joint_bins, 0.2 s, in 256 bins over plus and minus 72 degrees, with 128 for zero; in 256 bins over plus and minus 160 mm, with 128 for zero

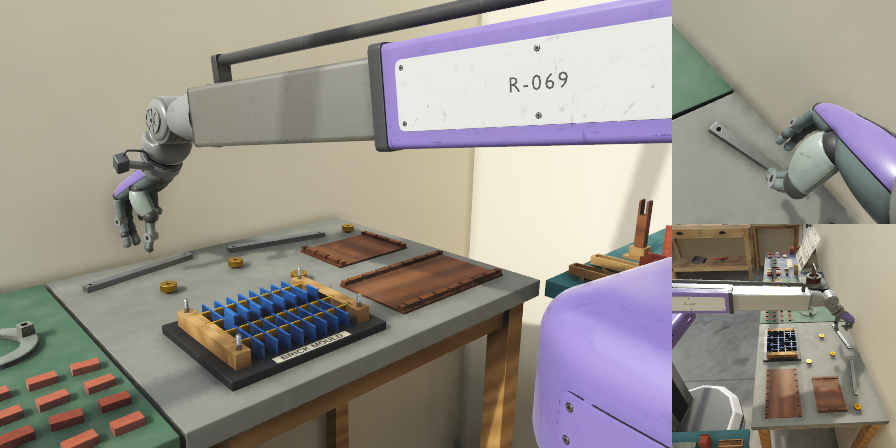R joints -15 84 297 4 -47 -7, 894 259 56, -1 0 -100, 94 35 -1, 33, tips 15 21 122, 23 69 123, 6 69 123, -9 32 78, -19 33 70. Torso joints 697. Base. Camera -57 438 337, 83 -49 -27, -51 -86 -1

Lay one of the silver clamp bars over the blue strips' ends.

128 126 130 129 130 126 83 128 129 128 128 128 128 128 128 128 128 128 128 128 128 128 128 128 128 128
